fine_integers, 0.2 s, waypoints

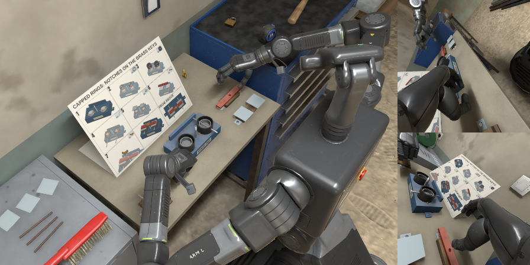R 454 -231 121, 27 30 -91, 61 68 41, 68, tips 15 5 125, 24 88 126, 6 89 125, -10 40 66, -22 39 60. L 357 150 59, 16 -4 -99, 1 100 -4, 6, tips 18 -32 106, 18 -62 108, 6 -44 74, -10 -40 66, -21 -39 59. Base. Camera -118 660 1157, 39 -48 -78, -77 -63 0
45390,-23136,12091,10448,27440,5822,6830,1523,507,12472,2374,8807,12562,633,8868,12524,-1011,4027,6575,-2158,3944,5956,35661,15016,5917,28,29754,-669,603,1751,-3176,10598,1796,-6203,10790,629,-4355,7424,-959,-4017,6628,-2133,-3911,5949,0,0,0

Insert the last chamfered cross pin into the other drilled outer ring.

45393,-23146,12087,10444,27436,5807,6802,1530,478,12470,2377,8789,12563,710,8837,12525,-1018,3975,6511,-2095,3958,5865,35579,20613,6063,88,29414,-70,571,1800,-3210,10684,1787,-6202,10792,624,-4360,7466,-961,-4020,6643,-2114,-3923,5952,3,-6,0
